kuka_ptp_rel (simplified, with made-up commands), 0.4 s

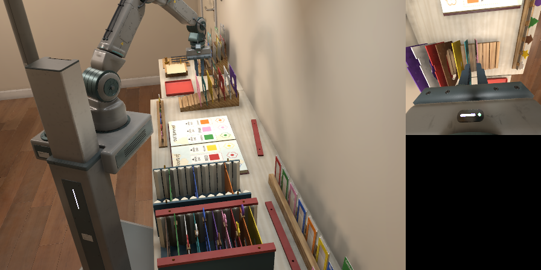R joints 18 36 -2 95 -2 50 134, 567 -184 178, -4 -3 -100, -47 88 -1, 14. Torso joints 590. Base. Camera -982 -807 847, 79 32 -52, 34 -94 -5

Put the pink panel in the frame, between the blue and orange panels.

PTP_REL {A1 0.49, A2 0.62, A3 2.67, A4 -0.80, A5 0.20, A6 -0.71, A7 1.60}
